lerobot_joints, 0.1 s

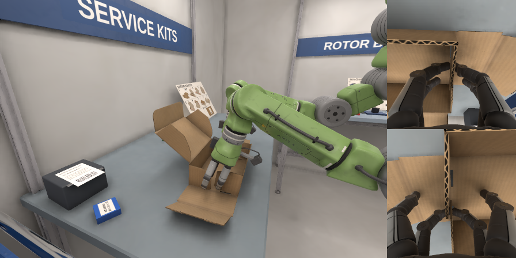R joints -10 -1 47 62 136 125 56, 546 -114 879, 12 2 -99, -1 100 1, 116, tips 18 -68 146, 18 64 148, -18 6 141, -18 -7 142. L joints -12 -8 37 86 135 120 61, 531 118 893, 31 1 -95, -2 100 0, 0, tips 17 5 146, 18 -8 143, -18 -31 146, -18 31 147. Torso joints 745. Base. Camera 400 555 1207, 39 -87 -31, -92 -40 -2
{"right_j1.pos": -10.4, "right_j2.pos": -1.1, "right_j3.pos": 46.7, "right_j4.pos": 61.7, "right_j5.pos": 135.7, "right_j6.pos": 125.1, "right_j7.pos": 55.7, "right_grip.pos": 92, "right_thumb_x.pos": 18.5, "right_thumb_y.pos": -68.4, "right_thumb_z.pos": 146.0, "right_index_x.pos": 18.4, "right_index_y.pos": 63.9, "right_index_z.pos": 148.1, "right_middle_x.pos": -18.4, "right_middle_y.pos": 6.2, "right_middle_z.pos": 141.0, "right_ring_x.pos": -18.4, "right_ring_y.pos": -7.3, "right_ring_z.pos": 142.2, "left_j1.pos": -12.2, "left_j2.pos": -7.9, "left_j3.pos": 37.2, "left_j4.pos": 85.6, "left_j5.pos": 134.7, "left_j6.pos": 120.2, "left_j7.pos": 61.3, "left_grip.pos": 0, "left_thumb_x.pos": 17.3, "left_thumb_y.pos": 5.5, "left_thumb_z.pos": 145.7, "left_index_x.pos": 18.4, "left_index_y.pos": -8.4, "left_index_z.pos": 143.0, "left_middle_x.pos": -18.4, "left_middle_y.pos": -30.9, "left_middle_z.pos": 146.3, "left_ring_x.pos": -18.4, "left_ring_y.pos": 31.1, "left_ring_z.pos": 146.5, "t1.pos": 745.4, "forward.pos": 0.0, "left.pos": 0.0, "turn_left.pos": 0.0}

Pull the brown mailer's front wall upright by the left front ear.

{"right_j1.pos": -11.2, "right_j2.pos": -0.3, "right_j3.pos": 45.1, "right_j4.pos": 60.4, "right_j5.pos": 135.0, "right_j6.pos": 123.7, "right_j7.pos": 56.8, "right_grip.pos": 90, "right_thumb_x.pos": 18.4, "right_thumb_y.pos": -68.4, "right_thumb_z.pos": 146.0, "right_index_x.pos": 18.4, "right_index_y.pos": 61.4, "right_index_z.pos": 149.2, "right_middle_x.pos": -18.4, "right_middle_y.pos": -5.6, "right_middle_z.pos": 136.7, "right_ring_x.pos": -18.4, "right_ring_y.pos": 4.3, "right_ring_z.pos": 137.8, "left_j1.pos": -11.6, "left_j2.pos": -5.0, "left_j3.pos": 35.1, "left_j4.pos": 81.7, "left_j5.pos": 135.9, "left_j6.pos": 119.5, "left_j7.pos": 61.4, "left_grip.pos": 0, "left_thumb_x.pos": 17.5, "left_thumb_y.pos": -3.2, "left_thumb_z.pos": 141.8, "left_index_x.pos": 18.4, "left_index_y.pos": 2.1, "left_index_z.pos": 138.5, "left_middle_x.pos": -18.4, "left_middle_y.pos": -30.6, "left_middle_z.pos": 146.2, "left_ring_x.pos": -18.4, "left_ring_y.pos": 31.3, "left_ring_z.pos": 146.5, "t1.pos": 744.3, "forward.pos": -0.2, "left.pos": 0.0, "turn_left.pos": 0.0}
